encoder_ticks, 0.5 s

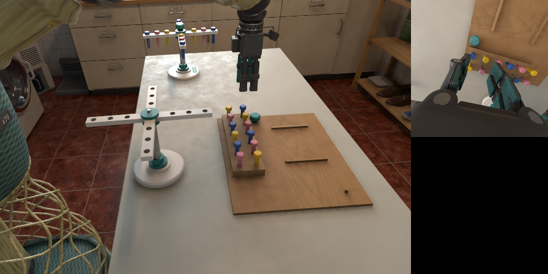R joints 118 2 56 75 -52 -71 60, 812 157 175, 0 -1 -100, -5 -100 1, 46. Torso joints 588. Base. Camera 624 -602 573, 6 78 -62, 99 -10 -2
3395,2073,2686,2899,1459,1241,2726,46,588,0,0,2048

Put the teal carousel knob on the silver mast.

3312,2020,2666,2793,1436,1262,2690,46,588,0,0,2048
